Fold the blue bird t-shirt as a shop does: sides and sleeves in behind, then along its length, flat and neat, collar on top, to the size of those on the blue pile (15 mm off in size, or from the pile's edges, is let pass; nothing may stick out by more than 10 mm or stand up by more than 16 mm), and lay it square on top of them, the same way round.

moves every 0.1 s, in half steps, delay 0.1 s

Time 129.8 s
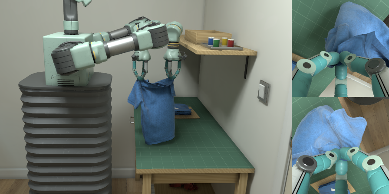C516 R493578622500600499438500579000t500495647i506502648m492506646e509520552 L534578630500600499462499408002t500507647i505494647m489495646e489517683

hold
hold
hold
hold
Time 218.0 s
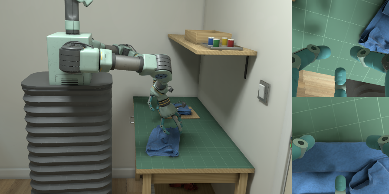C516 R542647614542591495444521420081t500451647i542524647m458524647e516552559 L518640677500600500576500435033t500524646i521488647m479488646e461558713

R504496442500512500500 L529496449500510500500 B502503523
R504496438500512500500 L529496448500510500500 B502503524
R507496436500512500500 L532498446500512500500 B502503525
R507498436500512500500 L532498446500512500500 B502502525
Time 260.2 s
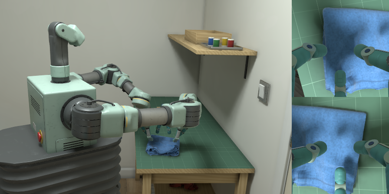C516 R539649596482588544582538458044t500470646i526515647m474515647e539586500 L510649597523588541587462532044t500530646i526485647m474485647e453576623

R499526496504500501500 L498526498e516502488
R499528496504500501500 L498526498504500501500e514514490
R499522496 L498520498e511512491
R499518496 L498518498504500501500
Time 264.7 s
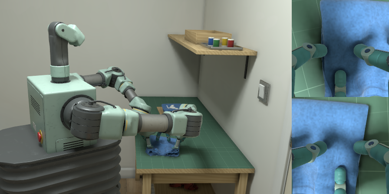C516 R539657593482586547582540459044t500470646i526515647m474514646e540593497 L510657594523586545587461530044t500530646i526485647m474485646e458579619

R498502486 L500500486
R498502486 L500502484
R496502485m498502501 L500502486
L500502488m497498501
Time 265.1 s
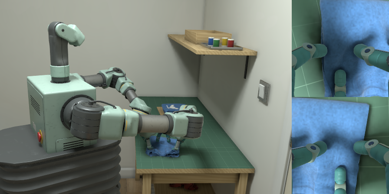C516 R539658591482586547582540459043t500470646i526515647m475514646e541593494 L511658592523586545587461531043t500530646i526485647m475486646e460579618

R497502494m497502501
L498500498m496498501
Rm496502502
Rm495503502 Lm495497501
hold
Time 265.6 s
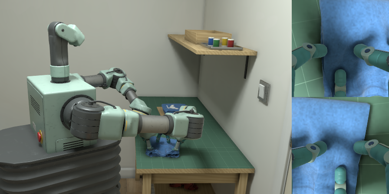C516 R539658591482586547582540459043t500470646i526515647m476514646e541593494 L511658591523586545587461531043t500530646i526485647m475486646e460579617

hold
Rm494504502 Lm494496502
hold
Rm493504502
Lm494496502
hold
Rm493505502 Lm493496502
R498500498m492505502 Lm493495502
hold
hold
L500500498m493495502
Rm492505502
hold
hold
Lm492495502
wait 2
Rm492505503
Lm492495502
hold
Rm492505502
R499502496 L498500498
R499502494 L499500494m492495502
R499502490 L499500490
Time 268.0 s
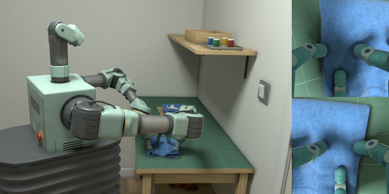C516 R539658591482586547582540459044t500470646i526515647m474515647e541593494 L511658591523586545587461531044t500530646i526485647m474485646e460579617

R498502484500498500500 L500502484500498500500
R499504480 L501504478
R497504475500496500500 L502504474500496500500
R500506474 L502506470
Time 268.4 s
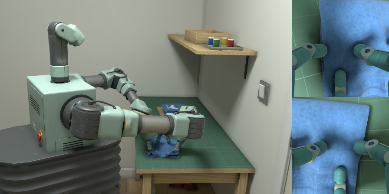C516 R539658588481586547583540460044t500470646i526515647m474514647e542593491 L511658588523586545586461532044t500530646i526485647m474485646e462580616

R500508472500496500500m492506501 L502508470500496500500
R500510472 L502508468
R498510469500496500500m492507502 L502510468m490494503
R498510469 L501510466502498500500
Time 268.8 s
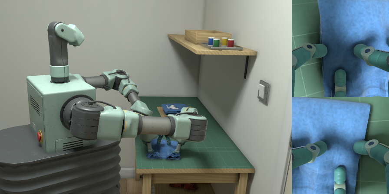C516 R539659583480586547584539462043t500470646i526515647m476513645e544593487 L512659582522586545586461533042t500530646i526485647m477487645e465581612

R498510469500496500500m490509503 L501510466502496500500m488493504
R498510469m489509503 L501510466m486491504
R498512467 L502512468500496500500m485490504
R498512469500496500500m487510504 L503512466m483489504
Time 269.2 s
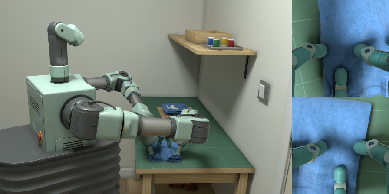C516 R539659579480586547584539464042t500470646i526515647m477513645e545593483 L512659578522586546585460535040t500530646i526485647m479489645e469582608

R498514467m486511504 L503512466500496500500m482487505
R498514467m485512504 L501512466m480486505
R498514467498496502500m483513505 L501512466500496502500m479485505
R498514467m482513505 L501512466m477483506
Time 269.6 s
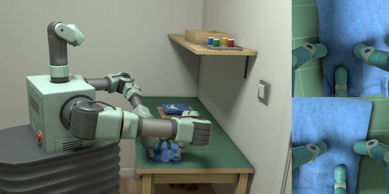C516 R539660575479586546585539465040t500470646i526515647m479512644e546593479 L513660572521586546584460537039t500530646i526485647m480490644e472583604

R498514467498496502500m480514505 L501514464m475482506
R499516465m479515505 L501514466502498502500m474481506
R499516465500496500500m478516505 L501516464502496502500m472480506
R499516465m477517505 L501516464m471479506
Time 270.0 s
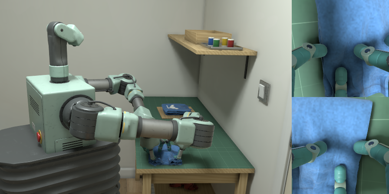C516 R539660570478586546586539467040t500470646i526515647m479512644e547593475 L513660567520586546583460538039t500530646i526485647m481490644e476583599

R501516464500496502500m476517505 L501516464m469477505
R501518466m474518505 L501516466502498502500m467476505
R499518465m473519505 L499516465m466475505
R498518467498498502500m472520505 L499518465500496500500m464474505
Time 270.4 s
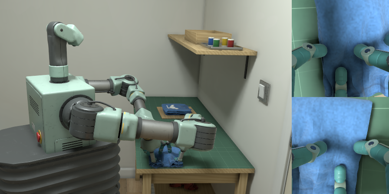C516 R539660566478586546586539468040t500470646i526515647m479512644e548593470 L514660562519586547583460540038t500530646i526485647m481490644e479584595

R498518467498496502500m471520505 L498518467m463473504
R500518472m470521505 L500516474502498502500m462472504
R499518476m469522505 L499516480m462471504
R498518482m468522505 L498514484502500502500m461470503
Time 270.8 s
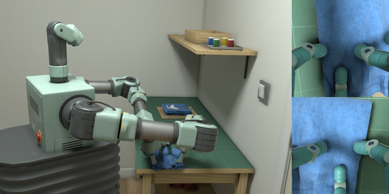C516 R539659562477586545587539470041t500470646i526515647m479512645e548593467 L514660557519586547582460541039t500530646i526485647m481490644e481585591

Rm468522504 Lm460470503
R499518490500500500500m468522504 Lm459469502
Rm468523503
R499520492m467523503 Lm460469501
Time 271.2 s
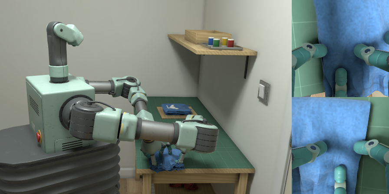C516 R539659561477586545587539470041t500470646i526515647m477513646e549592466 L514660556519586546582460542041t500530646i526485647m478489644e481585590

Rm467523503
Rm467523502
Rm466524502
Lm462469502
Rm466524502
hold
Rm466524502
Rm466525502
Lm463469502
hold
hold
Rm466526501
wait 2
R499522490m466526501 L497516495
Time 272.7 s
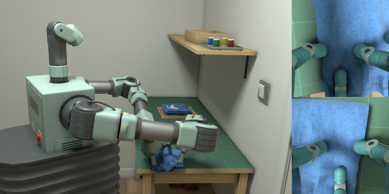C516 R539659561477586545587539470044t500470646i526515647m475514646e549592466 L514659556519587546581460542042t500530646i526485647m477487644e481584591

R499520490 L497514495e506502489
R500518488 L497512494e508492485
L495510495e508488485
R500518488m468525501 L495510493m465470501e508494483
R499516490m470524501 L495510495e506496489
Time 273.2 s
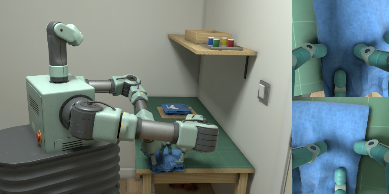C516 R540658561477586545587539470045t500470646i526515647m472516646e549592466 L514659556519587546581460542044t500530646i526485647m474485645e482581589

R499516490 L495508495m467472501e506494489
R499514492m471523501e499510496 L495508495m469473501e506490487
Rm473521502 Lm471475501
Rm475521502 Lm473477501
